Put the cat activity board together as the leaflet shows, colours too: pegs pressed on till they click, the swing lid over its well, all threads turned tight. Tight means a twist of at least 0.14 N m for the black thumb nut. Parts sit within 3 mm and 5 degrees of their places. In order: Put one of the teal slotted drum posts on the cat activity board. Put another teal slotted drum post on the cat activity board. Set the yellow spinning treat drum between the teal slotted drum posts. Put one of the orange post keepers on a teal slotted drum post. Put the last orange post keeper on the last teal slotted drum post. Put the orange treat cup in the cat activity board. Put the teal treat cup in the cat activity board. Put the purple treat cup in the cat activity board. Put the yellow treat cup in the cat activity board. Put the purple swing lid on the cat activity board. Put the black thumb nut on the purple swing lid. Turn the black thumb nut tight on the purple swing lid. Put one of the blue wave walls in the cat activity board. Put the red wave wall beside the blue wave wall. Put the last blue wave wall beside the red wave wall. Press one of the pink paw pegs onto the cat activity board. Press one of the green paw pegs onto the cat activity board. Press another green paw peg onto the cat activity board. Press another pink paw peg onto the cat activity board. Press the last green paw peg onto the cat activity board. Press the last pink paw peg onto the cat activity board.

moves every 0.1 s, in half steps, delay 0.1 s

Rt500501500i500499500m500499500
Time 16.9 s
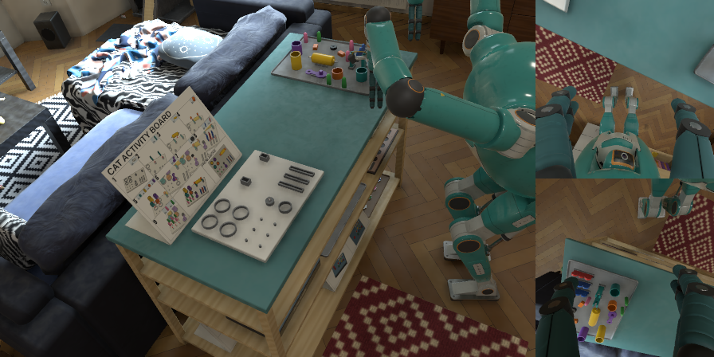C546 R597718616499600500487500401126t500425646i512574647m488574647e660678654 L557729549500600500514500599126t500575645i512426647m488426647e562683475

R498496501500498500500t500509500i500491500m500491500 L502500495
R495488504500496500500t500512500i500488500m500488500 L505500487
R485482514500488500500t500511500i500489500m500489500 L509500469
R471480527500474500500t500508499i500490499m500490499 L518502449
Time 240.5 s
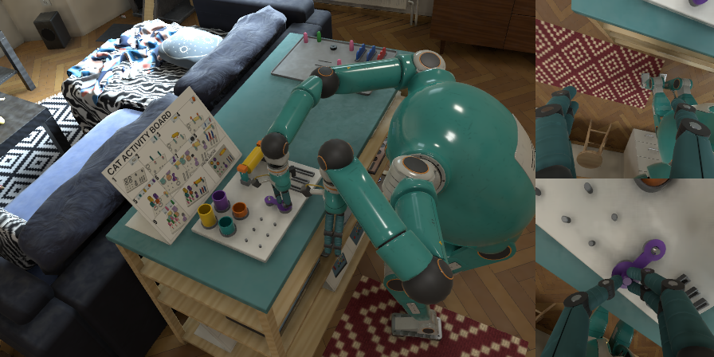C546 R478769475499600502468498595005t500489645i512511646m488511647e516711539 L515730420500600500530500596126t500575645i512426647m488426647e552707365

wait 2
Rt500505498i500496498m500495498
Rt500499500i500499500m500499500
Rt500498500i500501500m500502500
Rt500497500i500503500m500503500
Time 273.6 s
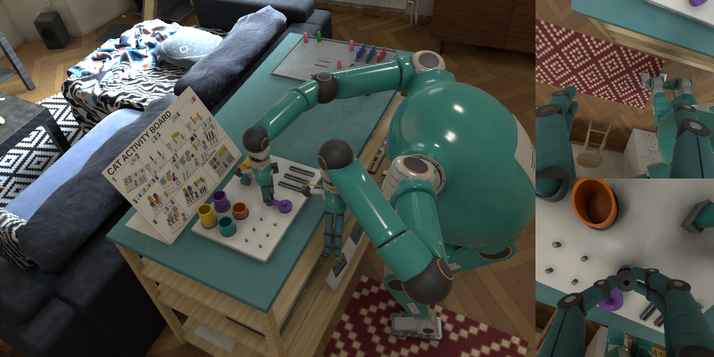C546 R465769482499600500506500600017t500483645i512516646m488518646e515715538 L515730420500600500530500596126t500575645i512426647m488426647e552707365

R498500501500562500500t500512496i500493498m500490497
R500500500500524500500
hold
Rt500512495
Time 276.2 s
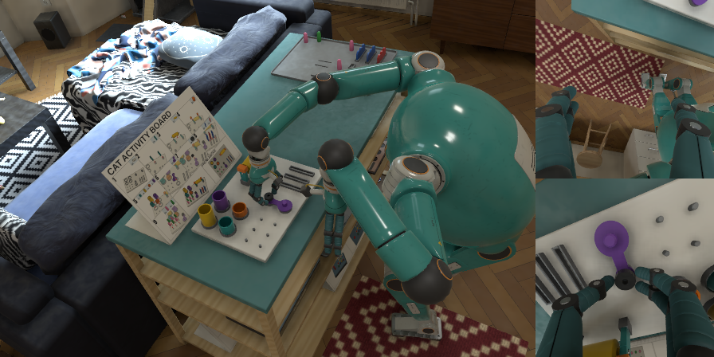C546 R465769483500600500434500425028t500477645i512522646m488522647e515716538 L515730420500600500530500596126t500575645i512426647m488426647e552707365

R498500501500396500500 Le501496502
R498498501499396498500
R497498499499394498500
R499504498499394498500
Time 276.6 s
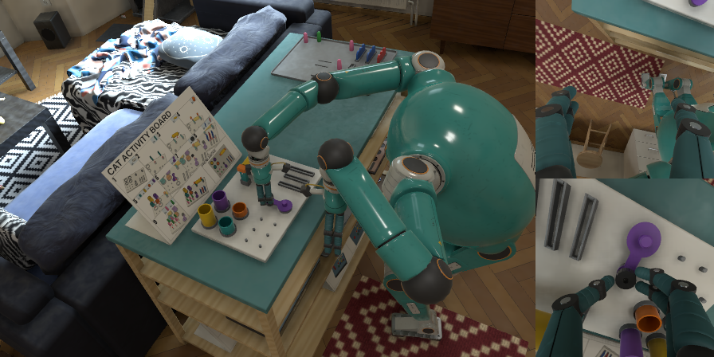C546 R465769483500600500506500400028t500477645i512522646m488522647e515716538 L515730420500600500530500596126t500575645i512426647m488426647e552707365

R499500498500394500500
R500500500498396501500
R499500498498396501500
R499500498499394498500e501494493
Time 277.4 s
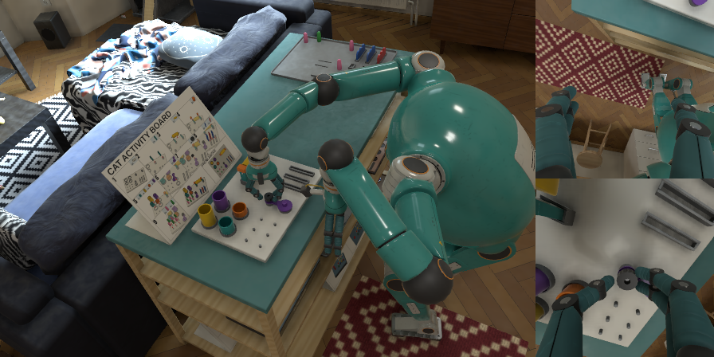C546 R465769483500600500600500506028t500477645i512522646m488522647e515717537 L515730420500600500530500596126t500575645i512426647m488426647e552707365

R501500497499402498500
R500500500500438500500e500496500
hold
R500500500500496500500
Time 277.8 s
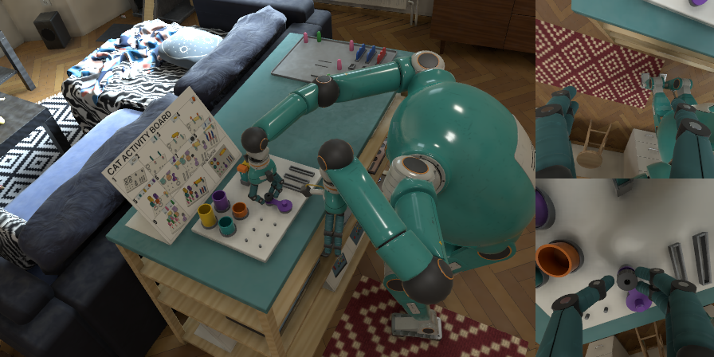C546 R465769482500600500576500565028t500477645i512522646m488522647e515717537 L515730420500600500530500596126t500575645i512426647m488426647e552707365

hold
hold
Rt500504500i500497500m500495500
Ri500496500
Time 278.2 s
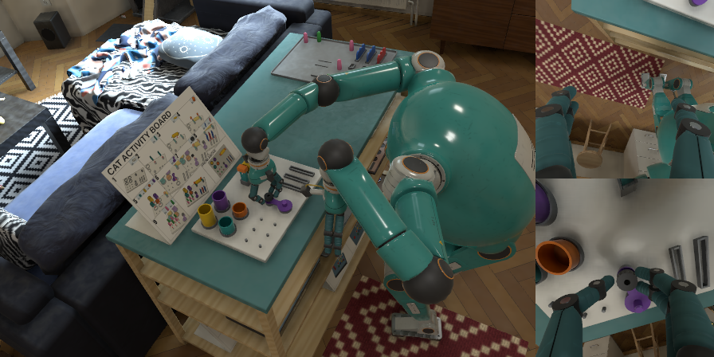C546 R465769482500600500575500567027t500477645i512522646m488522647e515717537 L515730420500600500530500596126t500575645i512426647m488426647e552707365

R498500501500502500500t500504501m500495500
Rt500504500i500496500m500499499
Rt500505500i500501500
R500500500500508500500t500504498i500497499m500495498
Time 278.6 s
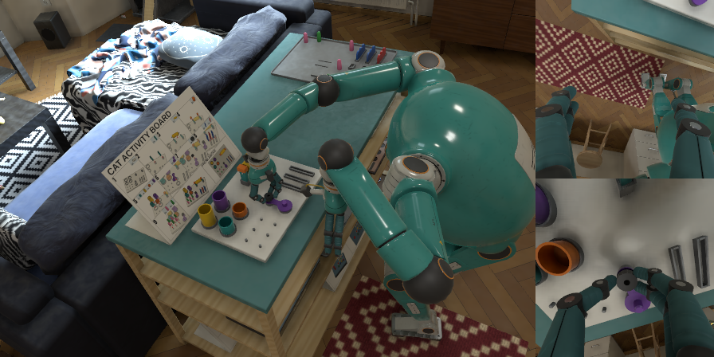C546 R465769482500600500575500566022t500481646i512520647m488520647e516717537 L515730420500600500530500596126t500575645i512426647m488426647e552707365

R500500500501544502500t500510496i500491497m500489497
R499500503501584502500t500517492i500485495m500483495
R499500503500602500500t500518492i500485495m500483494
R498500501500604500500t500516493i500488496m500485495e502492499
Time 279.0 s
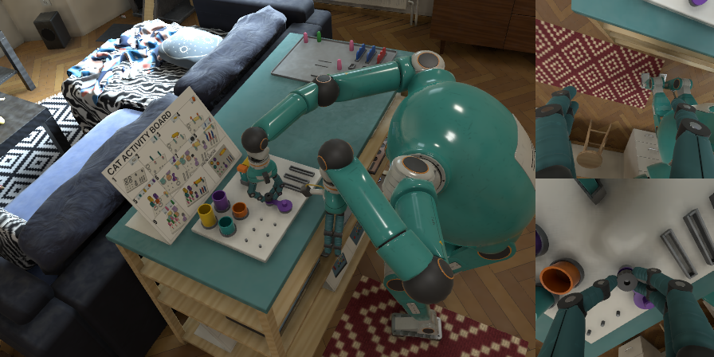C546 R465769483500600500595500530019t500483645i512518646m488518647e515717537 L515730420500600500530500596126t500575645i512426647m488426647e552707365

R500498500501604502500t500512495i500491497m500488496 Le497504499
R500498500501606502500t500513495i500490497m500487496
R500500500500606500500t500515494i500488496m500486495
R500500500501606502500t500517492i500487495m500484494
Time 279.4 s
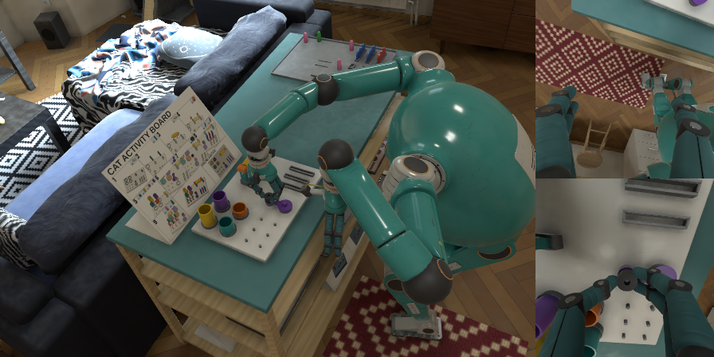C546 R465769483500600500589500454019t500483645i512518646m488519647e515717538 L515730420500600500530500596126t500575645i512426647m488426647e552707365

R500500500501606502500t500518492i500486495e498496501
R499500498500604500500
R499498498500604500500
R499500498501606502500
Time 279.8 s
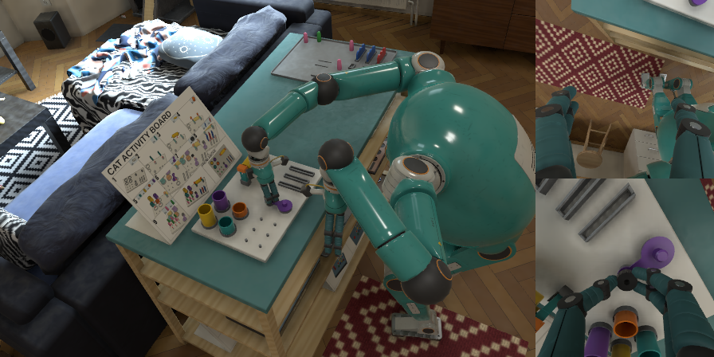C546 R465769483501600500531500405018t500483645i512518646m488518646e515717538 L515730420500600500530500596126t500575645i512426647m488426647e551708365

R499500498501606502500e500492500
R499500498501606502500
R499500498501606502500
R497500499500606500500
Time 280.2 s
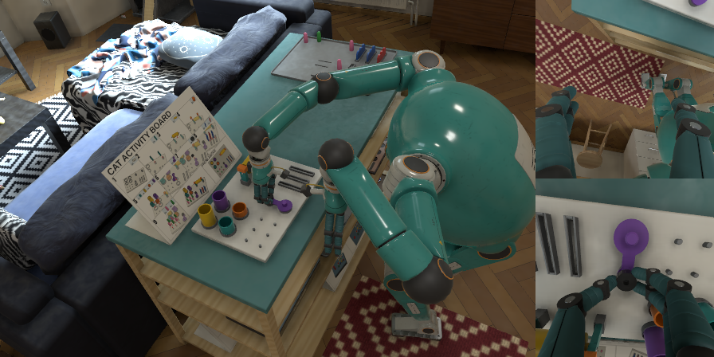C546 R466770483500600500455500411018t500482645i512517646m488517646e515716539 L515730420500600500530500596126t500575645i512426647m488426647e552707365

R497500499500606500500
R497500499501606502500e500492500
R497500499501606502500
R497500499501606502500
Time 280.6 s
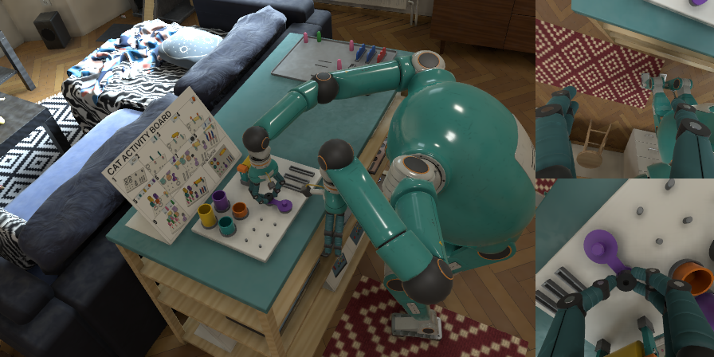C546 R466770483500600500405500469018t500482645i512517646m488517646e515716539 L515730420500600500530500596126t500575645i512426647m488426647e552707365

R497500499501606502500
R497500499500604500500
R497500499500604500500
R496500500501606502500e500494496
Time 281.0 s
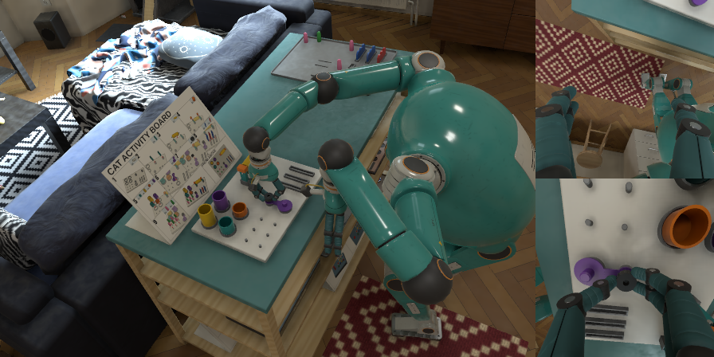C546 R466770482500600499410500544018t500482645i512517646m488517646e515716539 L515730420500600500530500596126t500575645i512426647m488426647e552707365

R496500500501606502500
R497500499500606500500
R497500499500606500500
R497500499502606499500e504494494
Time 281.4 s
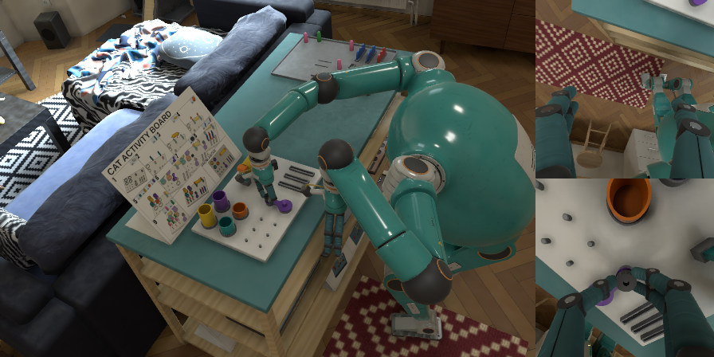C546 R465770482500600499468501595018t500482645i512516646m488518646e515716538 L515730420500600500530500596126t500575645i512426647m488426647e551707365

R497500499503606501500 Le503496501
R497500499501598502500
R498500501500562500500
R498500501500522500500
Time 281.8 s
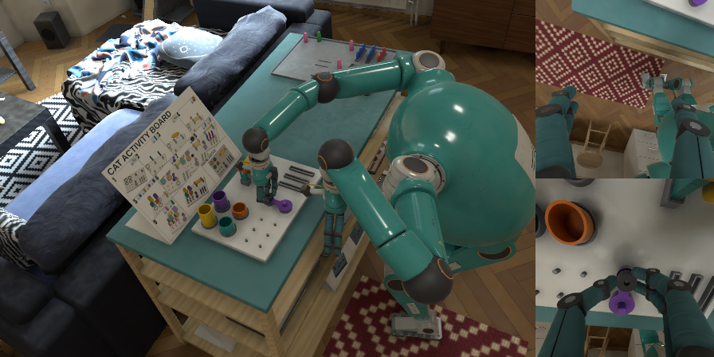C546 R465770482500600500539500592018t500483645i512517646m488518646e516714537 L515730420500600500530500595126t500575645i512426647m488426647e552707365

Rt500516493i500490496m500486495
Rt500514494i500492497m500488496
Rt500511495i500493497m500490497
Rt500504499i500497499m500497499
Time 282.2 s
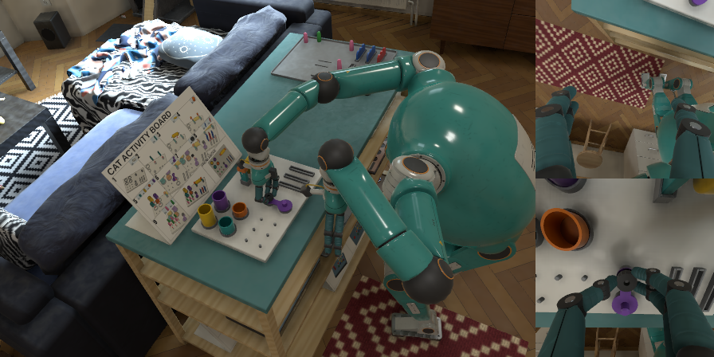C546 R465770482500600500543500590020t500482645i512518646m488519647e516714537 L515730420500600500530500596126t500575645i512426647m488426647e552707365

Rt500499500i500501500m500501500
Rt500498500i500502500m500502500
R500500500500490500500t500497500i500503500m500503500
R500500500500454500500t500497500
R502500499499416498500
R504500498499396498500t500498500i500501500
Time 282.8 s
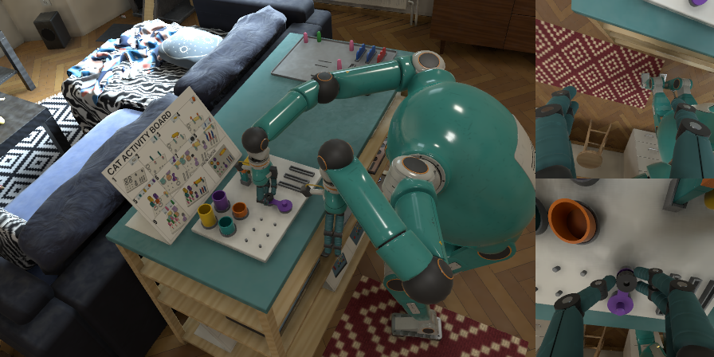C546 R465769482500600500521500598026t500479645i512521646m488522647e516715537 L515730420500600500530500596126t500575645i512426647m488426647e552707365

R502500499500392500500i500501500
R503500501498392501500t500499500e496496506
R501500502499392498500t500499500
R501500502499392498500
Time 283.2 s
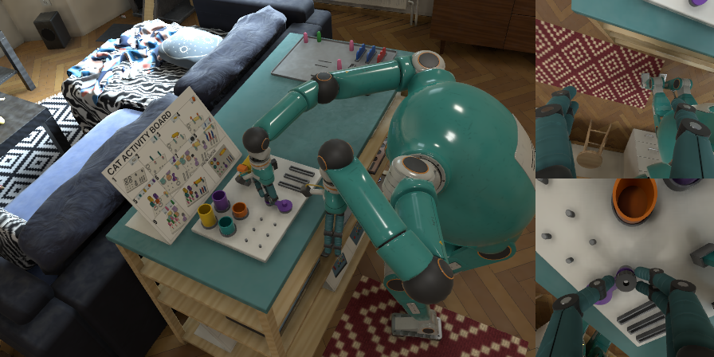C546 R465769482500600500437500577028t500477645i512522646m488522647e515715538 L515730420500600500530500596126t500575645i512426647m488426647e552707365

R503502501499394498500i500501500
R501500502500394500500
R499500503500392500500e500500504
R501500502499392498500
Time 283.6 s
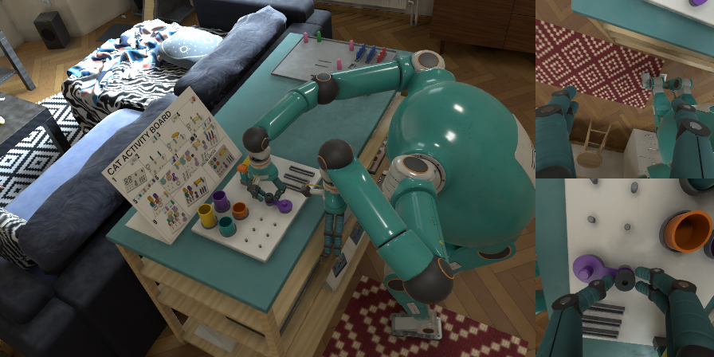C546 R466770483500600500402500519029t500477645i512522646m488522647e515716538 L515730420500600500530500596126t500575645i512426647m488426647e552707365

R499500503499392498500
R498498501497392499500e500498500
R498500501500392500500
R498500501500394500500
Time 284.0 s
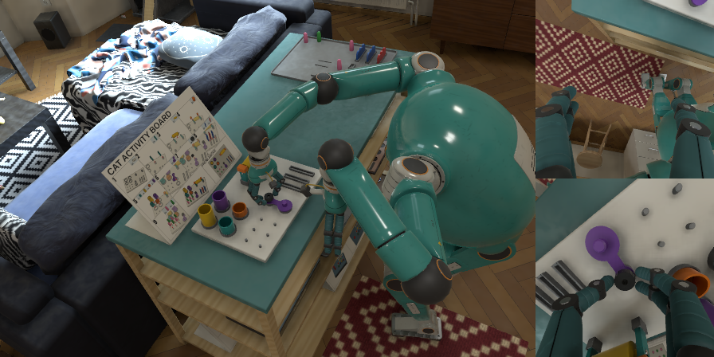C546 R465769483500600500418500442029t500477645i512523646m488522647e515716539 L515730420500600500530500596126t500575645i512426647m488426647e551708365

R500502500499394498500
R498500501499392498500e502500499
R498500501500392500500
R498500501500392500500
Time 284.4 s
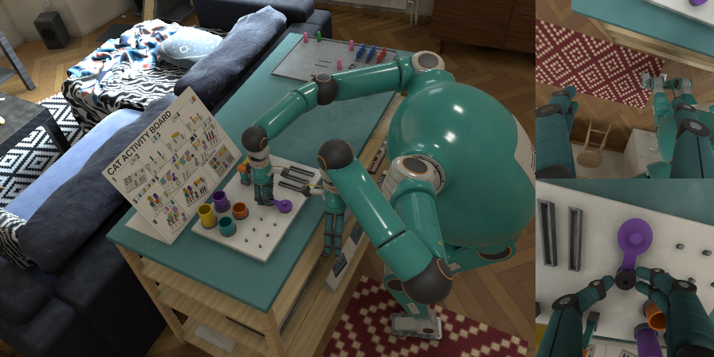C546 R465770483500600500484500401029t500477645i512523646m488522647e515717538 L515730420500600500530500596126t500575645i512426647m488426647e552707365

R500500500499400498500e501498497
R499500498500438500500
R499500498500476500500
hold
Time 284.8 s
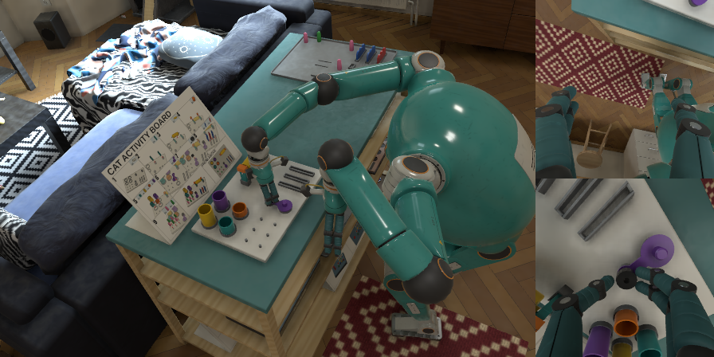C546 R465769483500600500540500409029t500477645i512523646m488522647e515716538 L515730420500600500530500596126t500575645i512426647m488426647e552707365

hold
Rt500504500i500497500m500495500
R500500500500502500500t500505500i500496500m500494500
hold
Rt500505500i500496500m500494499
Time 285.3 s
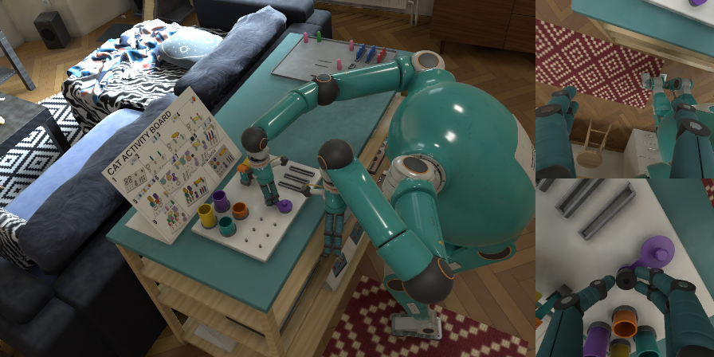C546 R465770483501600500541500409024t500479645i512521646m488519647e515717537 L515730420500600500530500596126t500575645i512426647m488426647e552707365

Rt500501500i500499500m500498499
R500500500500508500500t500508497i500495498m500493497
R500500500501546502500t500515493i500489496m500488495
R501500502501584502500t500519491i500486495m500485494
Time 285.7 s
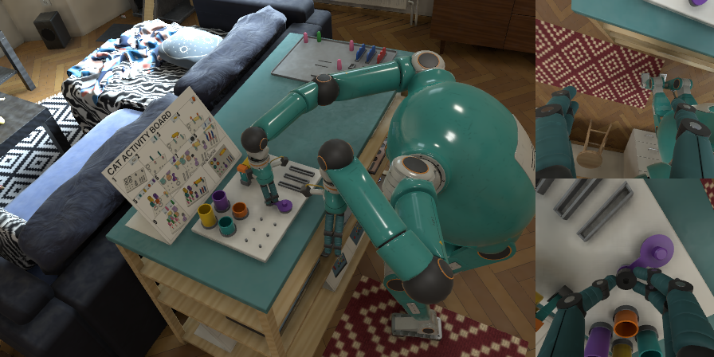C546 R465770483501600500535500406020t500481645i512519646m488517647e515717537 L515730420500600500530500596126t500575645i512426647m488426647e552707365

R503500501500602500500t500518492
R502498499500606500500e502492504
R502498499501606502500i500486495m500486495
R503498496501606502500
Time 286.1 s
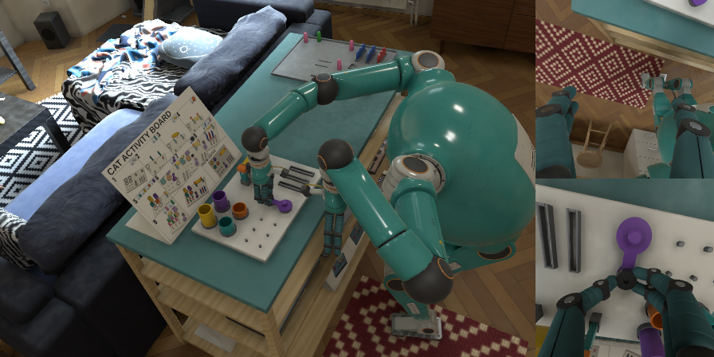C546 R465770483500600500461500408018t500482645i512518646m488516646e515717538 L515730420500600500530500595126t500575645i512426647m488426647e552707365

R503498496500608500500
R501498497500608500500
R500498496501606502500e502492499
R500498496501600502500
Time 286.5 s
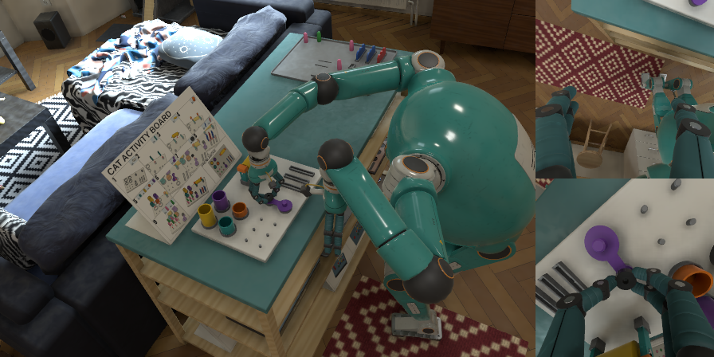C546 R466770483501600500407501463017t500482645i512518646m488515646e515717539 L515730420500600500530500596126t500575645i512426647m488426647e552707365

R500498496500576500500
R498498496498548501500
R497498495499534503500
R497498495501532502500
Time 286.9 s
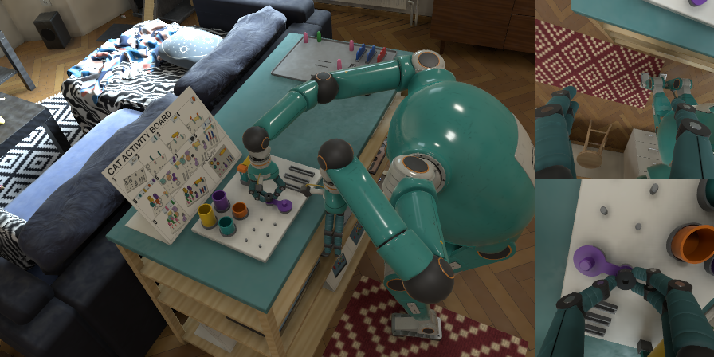C546 R466770483500600500401500512018t500482645i512517646m488515646e515716539 L515730420500600500530500596126t500575645i512426647m488426647e552707365

R497498495500532500500
R497498495498532501500
R496498495498532501500
R496498495500530500500
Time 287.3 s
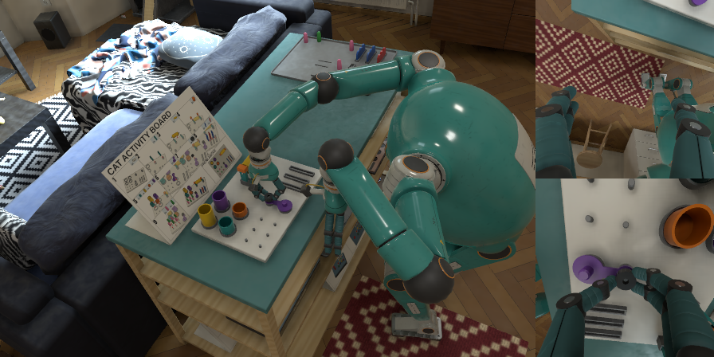C546 R466770483500600500406500535018t500482645i512517646m488515646e515716539 L515730420500600500530500596126t500575645i512426647m488426647e552707365

R496498495500530500500
R496498495499532503500
R496498495499532503500
R496498495500532500500e503494496
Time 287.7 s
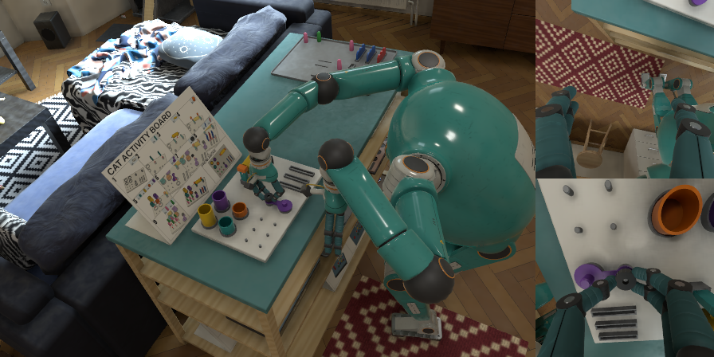C546 R466770483500600500417500556018t500482645i512517646m488515646e515717539 L515730420500600500530500596126t500575645i512426647m488426647e552707365

R496498495500532500500 Le496506500
R496498495499532503500
R494498496499530503500
R496498497500530500500
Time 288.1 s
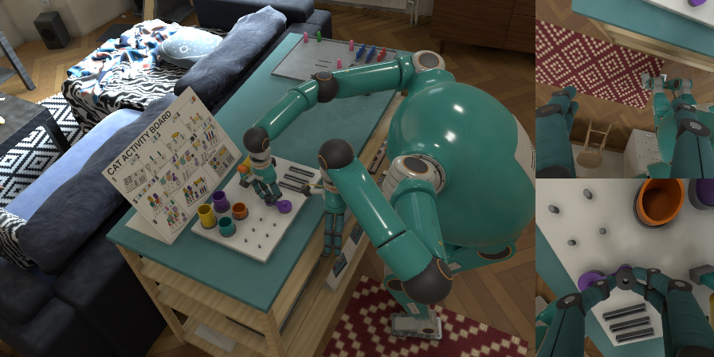C546 R466770482500600500433500574018t500482645i512518646m488516646e515715539 L515730420500600500530500596126t500575645i512426647m488426647e552707365

R495498498500532500500
R495498498501532502500
R496498500501532502500
R496498500499532503500
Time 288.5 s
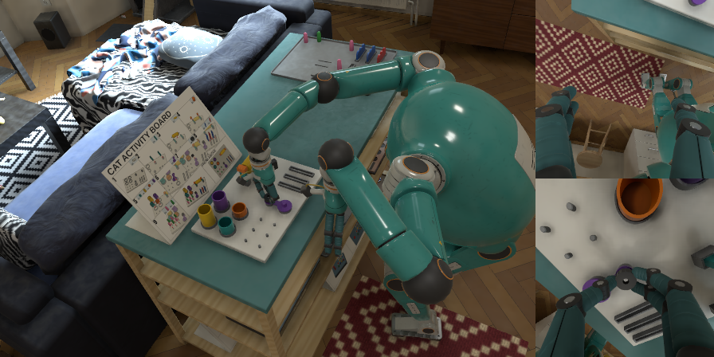C546 R466770482500600500452500588018t500482645i512518646m488516646e515715538 L515730420500600500530500596126t500575645i512426647m488426647e552707365

R496498500498532501500
R496498500500530500500
R496498500500524500500
R494498501501516502500
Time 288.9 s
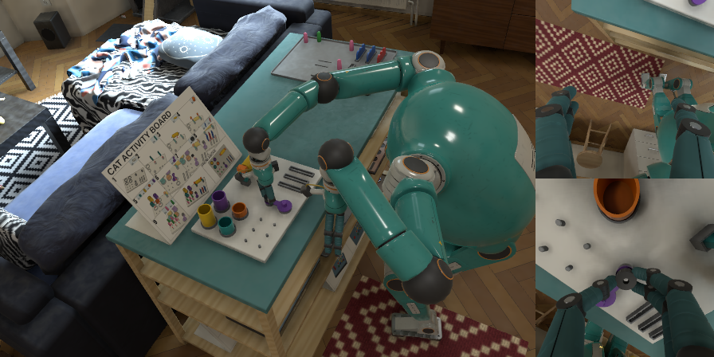C546 R466770482500600500472500596018t500482645i512518646m488516646e515715538 L515730420500600500530500596126t500575645i512426647m488426647e552707365

R494498501501512502500
R496498500501512502500
R496498500500512500500
R495498503500512500500
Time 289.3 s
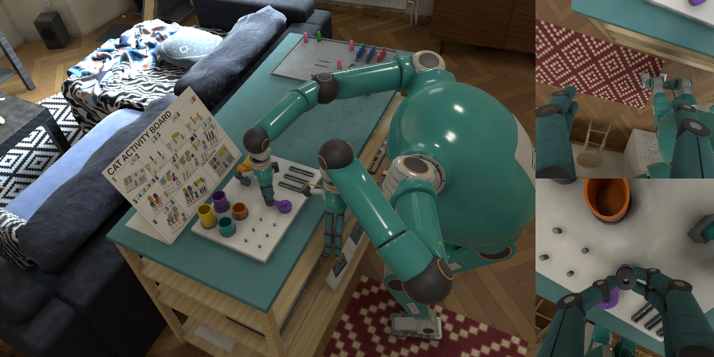C546 R466770482500600500481500598018t500482645i512517646m488516646e515715538 L515730420500600500530500596126t500575645i512426647m488426647e552707365

R496498502500512500500
R496498502499512503500
R496498502499510503500
R496498502500510500500
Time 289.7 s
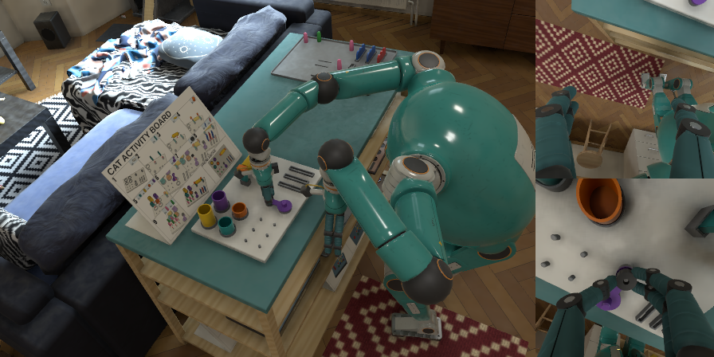C546 R466770482500600500489500599017t500482645i512517646m488516646e515715538 L515730420500600500530500596126t500575645i512426647m488426647e552707365

R496498502500512500500t500518492i500489496
R496498502500514500500
R496498502500520500500
R498498501500526500500
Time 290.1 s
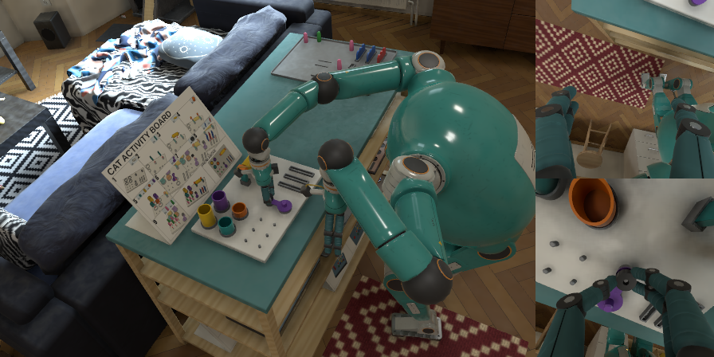C546 R465770482500600500498500600017t500482645i512516645m488516646e515716538 L515730420500600500530500596126t500575645i512426647m488426647e552707365

R498498501501524502500
R498498501501516502500
R498498501500512500500
R498498501500512500500
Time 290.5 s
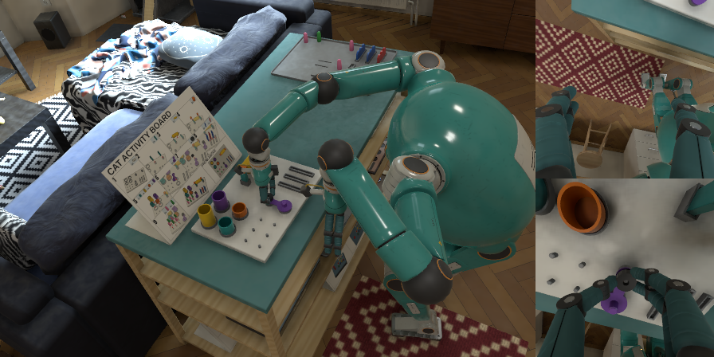C546 R465770482499600500512500599017t500482645i512515645m488517647e515716538 L515730420500600500530500596126t500575645i512426647m488426647e552707365

R498498501500512500500
R500498500500512500500
R500498500500512500500
R500498500500512500500
